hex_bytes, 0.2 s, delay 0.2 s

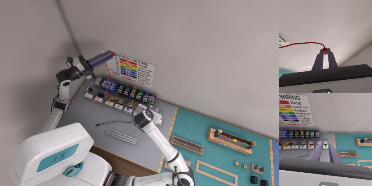R 111 839 386, 31 78 55, 87 0 -50, 27. L -135 589 571, 87 -21 44, -18 -98 -10, 17. Base. Camera 1274, 2 86 51, 100 -3 0

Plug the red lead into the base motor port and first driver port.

800800800800800800CA0800800800800800800FFF800800800
